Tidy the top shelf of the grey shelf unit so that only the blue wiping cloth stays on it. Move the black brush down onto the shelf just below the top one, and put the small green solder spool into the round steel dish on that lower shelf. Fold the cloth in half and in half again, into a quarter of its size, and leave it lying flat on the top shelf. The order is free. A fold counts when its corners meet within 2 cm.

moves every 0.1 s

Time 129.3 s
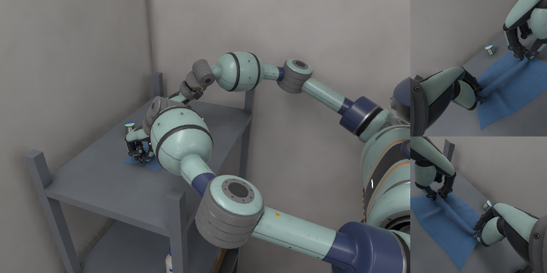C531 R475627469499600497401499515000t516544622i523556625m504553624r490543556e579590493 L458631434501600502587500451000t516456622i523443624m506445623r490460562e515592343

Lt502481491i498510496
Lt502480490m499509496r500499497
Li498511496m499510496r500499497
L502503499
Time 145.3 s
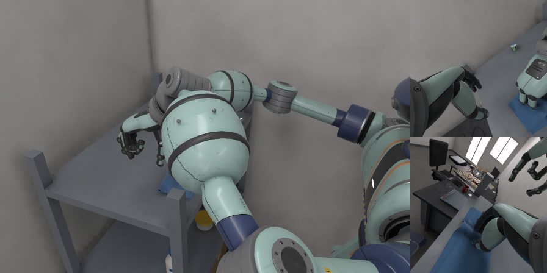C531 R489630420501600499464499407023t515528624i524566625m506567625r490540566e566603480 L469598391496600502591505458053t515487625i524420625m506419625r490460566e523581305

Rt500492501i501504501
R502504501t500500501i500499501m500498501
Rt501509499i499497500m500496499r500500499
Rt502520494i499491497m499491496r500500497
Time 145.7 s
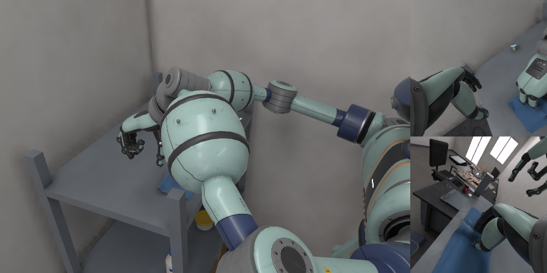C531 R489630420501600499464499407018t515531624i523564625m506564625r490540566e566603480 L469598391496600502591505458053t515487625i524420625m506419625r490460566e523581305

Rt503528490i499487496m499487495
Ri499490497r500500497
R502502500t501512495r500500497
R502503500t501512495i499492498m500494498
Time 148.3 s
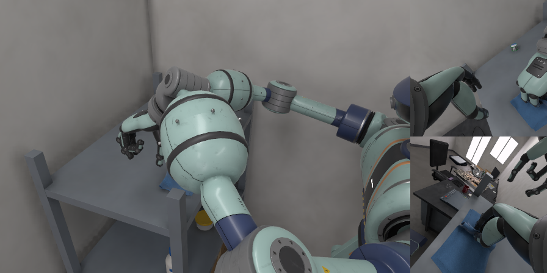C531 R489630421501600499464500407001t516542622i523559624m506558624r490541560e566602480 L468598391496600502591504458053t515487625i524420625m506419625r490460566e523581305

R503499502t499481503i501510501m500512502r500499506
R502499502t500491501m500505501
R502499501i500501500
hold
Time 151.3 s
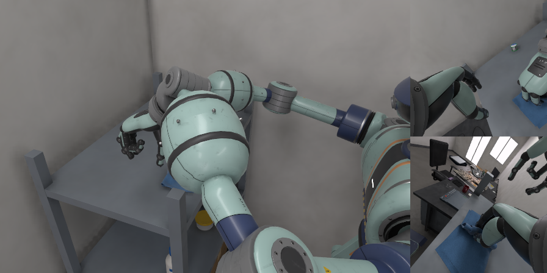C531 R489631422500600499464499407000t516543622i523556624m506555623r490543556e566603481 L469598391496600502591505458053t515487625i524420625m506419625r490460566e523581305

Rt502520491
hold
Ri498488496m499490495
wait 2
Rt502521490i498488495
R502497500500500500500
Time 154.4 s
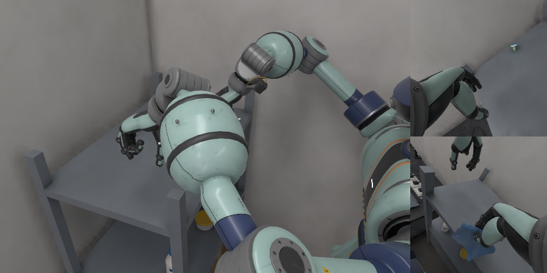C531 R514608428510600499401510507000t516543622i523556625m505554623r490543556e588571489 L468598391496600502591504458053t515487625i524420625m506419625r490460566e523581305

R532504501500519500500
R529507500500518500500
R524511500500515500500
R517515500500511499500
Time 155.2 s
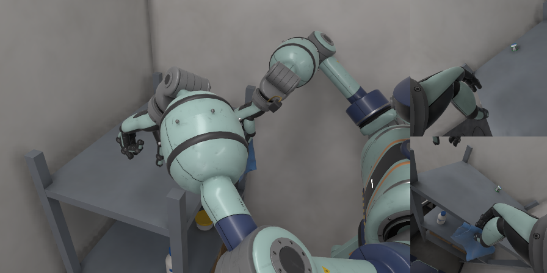C531 R528617429509599496407510537000t516543622i523556625m505554623r490543556e593568491 L468598391496600502591504458053t515487625i524420625m506419625r490460566e523581305

hold
hold
hold
hold
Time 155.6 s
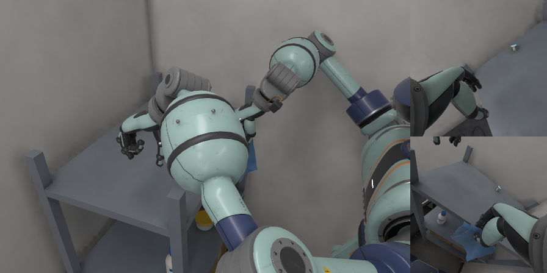C531 R528617429509599496407510536000t516543622i523556625m505554623r490543556e593568491 L469598391496600502591504458053t515487625i524420625m506419625r490460566e523581305

hold
hold
hold
hold
hold
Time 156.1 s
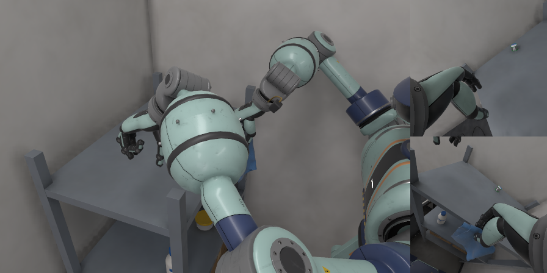C531 R528617429509599496407510536000t516543622i523556625m505554623r490543556e593568491 L469598391496600502591504458053t515487625i524420625m506419625r490460566e523581305

R501509500
R499518500500500501500e491510501
R491520503501500502500
R482516507501500503500
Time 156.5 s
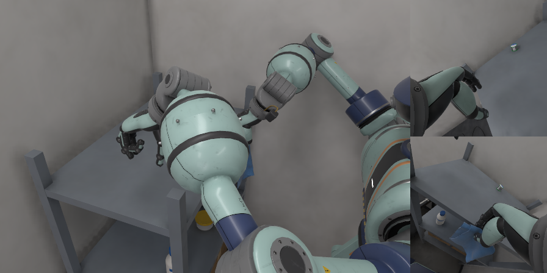C531 R525623430507600497407508536000t516543622i523556625m505554623r490543556e591570491 L469598391496600502591504458053t515487625i524420625m506419625r490460566e523581305

R475511510501501503500
R471506511501500503500
R470503511501500503500
R470502510501500503500
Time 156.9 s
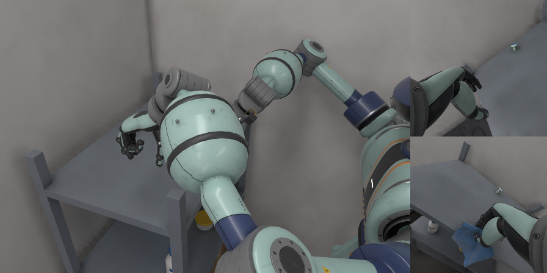C531 R512627435504600498407504537000t516543622i523556625m505554623r490543556e587574491 L468598391496600502591504458053t515487625i524420625m506419625r490460566e523581305

R470501511501500503500e485511493
R471500512501500503500e486509492
R471500511501500503500
R471502511501500503500
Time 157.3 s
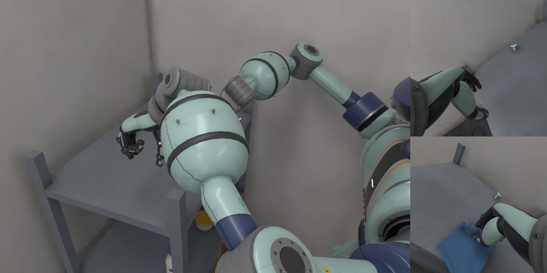C531 R500627439501600499407501537000t516543622i523556625m505554623r490543556e583576489 L469598391496600502591505458053t515487625i524420625m506419625r490460566e523581305

R473502511
R476501511
R480500509
R485499507
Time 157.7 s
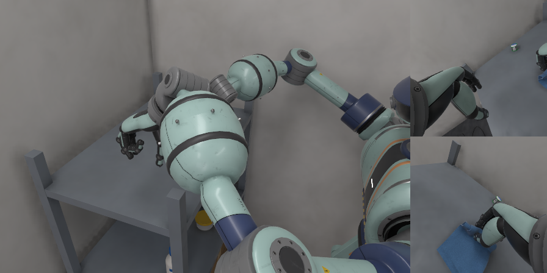C531 R488628445500600500407500537000t516543622i523556625m505554623r490543556e579580487 L468598391496600502591504458053t515487625i524420625m506419625r490460566e523581305

R492499503
hold
hold
hold
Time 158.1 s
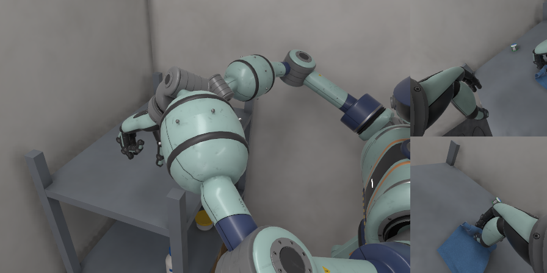C531 R486628445499600500407499537000t516543622i523556625m505554623r490543556e578581486 L469598391496600502591504458053t515487625i524420625m506419625r490460566e523581305

Rt502518492i498490496m501492496r500500501
Rt500505498i500498499m501501499r500499504
Rt499490501i501508500m501510501r500497507
Rt498484503i501511501m500512502r500499506
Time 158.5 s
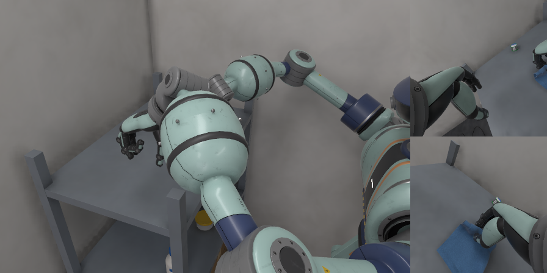C531 R486628445499600500407499537006t516539622i524560625m506560624r490541561e578581486 L468598391496600502591504458053t515487625i524420625m506419625r490460566e523581305

Rt499483503i500510501m500511502r500499506
Rt500491501m500505501
Rt500498500i500501500m500501500
hold
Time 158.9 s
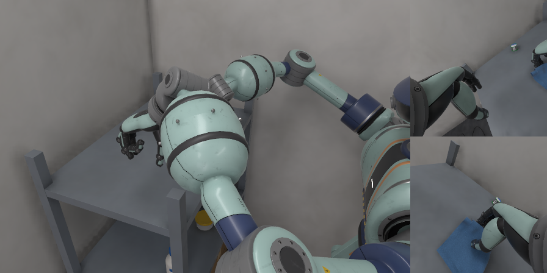C531 R486628445499600500407499537026t515527624i524567625m506567625r490540566e578581486 L469598391496600502591504458053t515487625i524420625m506419625r490460566e523581305

R498497500
R491493502
R489487503
R491480503e490499485
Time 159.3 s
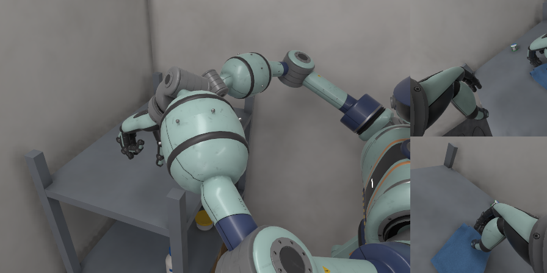C531 R482624446499600500407500537025t515527625i524567625m506567625r490540566e577581484 L468598391496600502591504458053t515487625i524420625m506419625r490460566e523581305

R499474503
R510472503
R517475504
R518481504
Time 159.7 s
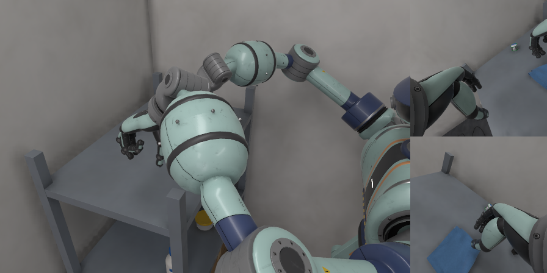C531 R485614448499600500407499537025t515527625i524567625m506567625r490540566e579576484 L469598391496600502591504458053t515487625i524420625m506419625r490460566e523581305

R513489503
hold
R502499499
hold
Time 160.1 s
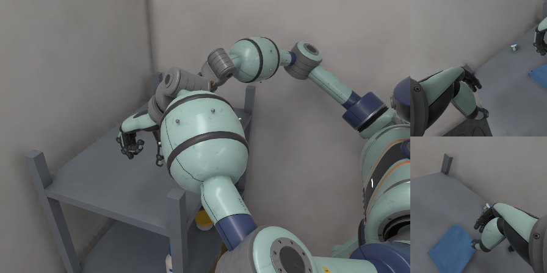C531 R487612449499600500407499537025t515527625i524567625m506567625r490540566e581575485 L468598391496600502591504458053t515487625i524420625m506419625r490460566e523581305

R502499499
R499499502500500501500t500497500i500503500m500503500 L506497497500500501500
R493499506500501503500t500493500i500506500m500506500 L512495491501501503500
R486500511500501504500t500490500i500509500m500509500 L519491483503502505500
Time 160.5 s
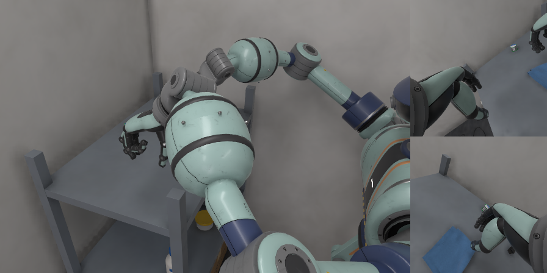C531 R485612451497600500407497537034t515522625i524572625m506571625r490540566e581575485 L471597389493600503590507458053t515487625i524420625m506419625r490460566e524581303

R478499516501501505500t500489500i500510500m500510500 L525488476504503506500
R472499520501502507500i500508500m500508500e484513489 L531485471505504507500
R469499522501502509500i500504500 L535483469505505509500
R468499524501502510500 L537482467505506509500
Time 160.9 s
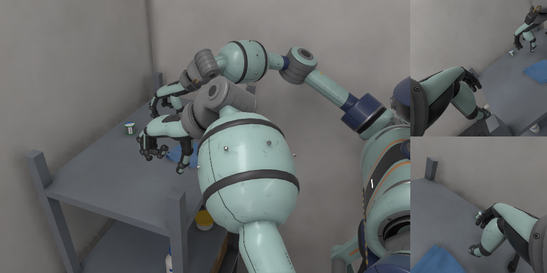C531 R472612460487599501409487539052t515513625i524580626m506581625r490540566e578578484 L483591377481598510586522453053t515487625i524420625m506419625r490460566e530584287

R467500526500503510500 L536481467505506509500
R467500526500503510500 L535483467506505509500
R467500524501502509500 L536484467506505509500
R470499522501502509500 L534485469505505508500
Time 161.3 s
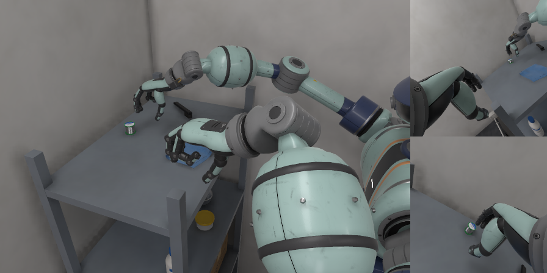C531 R456612471475597502413476542052t515513625i524580626m506581625r490540566e572584480 L497584364469593520578537450053t515487625i524420625m506419625r490460566e541591270

R475498519501502508500 L531485472504505507500
R482498516501501507500 L525488478503504506500
R488500512501501505500 L519491484502503504500
R494500507 L512494491502502502500
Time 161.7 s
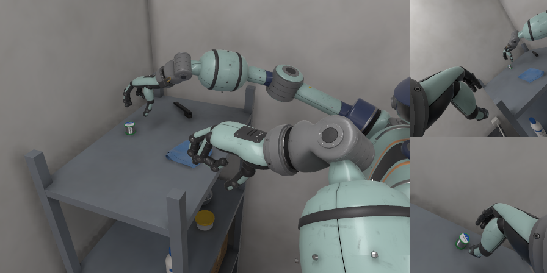C531 R447612478467594504416469544052t515513625i524580626m506581625r490540566e567589475 L506580355463589526572546448053t515487625i524420625m506419625r490460566e549597262

R500500502500500502500 L505497496501501501500
hold
hold
hold
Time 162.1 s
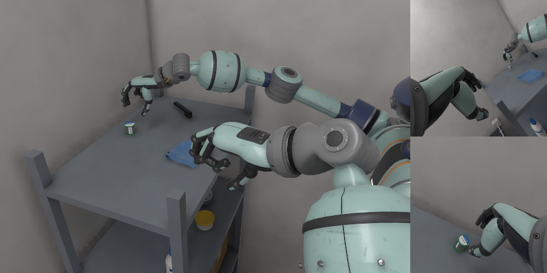C531 R446612478466594504416468544052t515513625i524580626m506581625r490540566e566590474 L506580355462589527571546447053t515487625i524420625m506419625r490460566e550598261

hold
R502505496 L502499500
R498513494
R495521492
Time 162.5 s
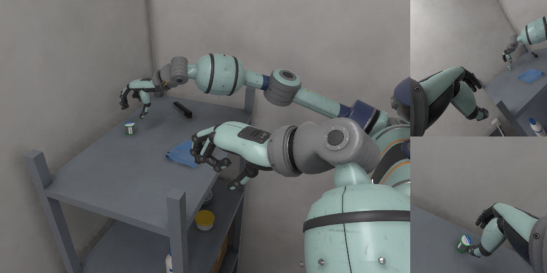C531 R444615477466594504416468544052t515513625i524580626m506581625r490540566e565591472 L506580355462589527572546447053t515487625i524420625m506419625r490460566e550598261

R495524492
R499524493
R504522496
R507518498
